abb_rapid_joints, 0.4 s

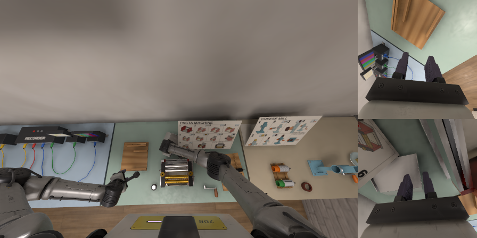R joints 28 -3 -85 56 31 -71 2, 318 63 948, -4 -9 -100, -93 37 0, 26. L joints 40 63 -127 130 -12 -76 -144, 158 325 1104, 36 17 -92, -89 -25 -39, 40. Torso joints 753. Base. Head 0 69. Camera 216 0 1876, 36 0 -93, 0 -100 0
T_ROB_R: MoveAbsJ [27.6,-3.0,-85.0,56.2,30.7,-70.8,1.9], vmax, fine, tool0;
T_ROB_R: g_MoveTo 26.1;
T_ROB_L: MoveAbsJ [40.4,63.0,-127.0,129.7,-11.5,-75.7,-143.9], vmax, fine, tool0;
T_ROB_L: g_MoveTo 39.6;
Set_torso [752.7];
Set_base [0.0,0.0,0.0];
Set_head [0.1,68.7];

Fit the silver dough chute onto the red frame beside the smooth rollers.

T_ROB_R: MoveAbsJ [26.2,-5.7,-85.0,46.9,30.3,-64.4,-0.9], vmax, fine, tool0;
T_ROB_L: MoveAbsJ [40.4,63.0,-127.0,129.6,-11.5,-75.7,-143.9], vmax, fine, tool0;
Set_head [0.3,68.7];
